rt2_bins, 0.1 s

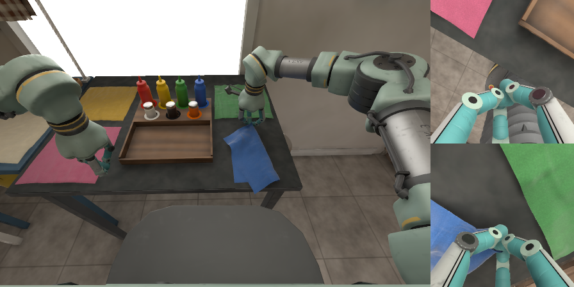R 615 -126 31, 8 -1 -100, 51 -86 5, 10, tips 0 -1 146, -13 1 140, -20 13 145. L 355 296 114, 0 8 -100, 88 -48 -4, 3, tips 0 5 147, -12 3 137, -8 -8 148. Base. Head 0 50. Camera 103 1 511, 64 0 -77, 0 -100 0

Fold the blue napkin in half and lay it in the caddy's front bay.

0 129 128 128 128 128 128 235 128 128 128 128 128 128 128 128 128 128 126 128 128 128 131 255 128 132 129 130 126 129 126 127 129 128 128 128 128 128
